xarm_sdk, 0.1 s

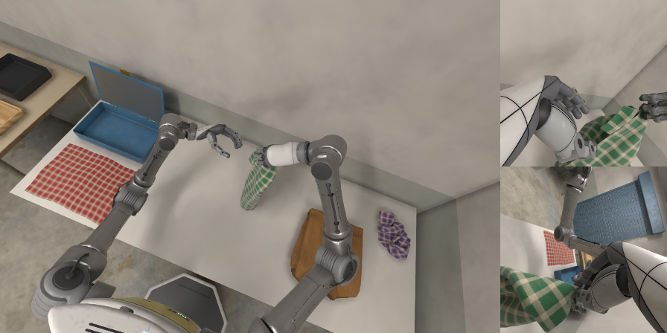R 649 -102 1301, 40 41 -82, -60 80 10, 0, tips 18 47 133, 26 60 136, 7 59 135, -11 54 132. L 679 20 1227, -30 -90 -31, -95 32 0, 46, tips 14 -20 134, 25 -81 135, 7 -82 135, -12 -82 131. Base. Camera 222 -115 1982, 48 6 -87, 35 -93 14
right.set_servo_cartesian([649.4, -101.9, 1301.5, 172.8, 34.6, -147.2])
right.set_gripper_position(0)
right.move_thumb(18.0, 46.5, 132.7)
right.move_index(26.2, 60.1, 135.6)
right.move_middle(6.9, 59.2, 135.4)
right.move_ring(-11.1, 53.7, 131.6)
left.set_servo_cartesian([679.2, 20.0, 1226.9, 179.9, -71.9, -108.5])
left.set_gripper_position(375)
left.move_thumb(13.6, -20.0, 133.9)
left.move_index(25.0, -81.5, 135.2)
left.move_middle(6.6, -82.4, 135.3)
left.move_ring(-11.5, -81.9, 131.3)
base.move(0.0, 0.0, 0.0)

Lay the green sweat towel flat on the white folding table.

right.set_servo_cartesian([648.7, -102.0, 1301.9, 172.7, 34.6, -147.2])
right.move_thumb(19.0, 61.3, 126.7)
right.move_index(23.3, 49.0, 130.8)
right.move_middle(6.5, 53.5, 132.9)
left.set_servo_cartesian([688.8, 8.0, 1237.0, 179.5, -72.0, -113.6])
left.set_gripper_position(314)
left.move_thumb(14.4, -23.2, 133.9)
left.move_index(25.0, -76.6, 135.2)
left.move_middle(6.6, -77.3, 135.3)
left.move_ring(-11.5, -76.9, 131.3)
base.move(0.0, -0.2, 0.0)
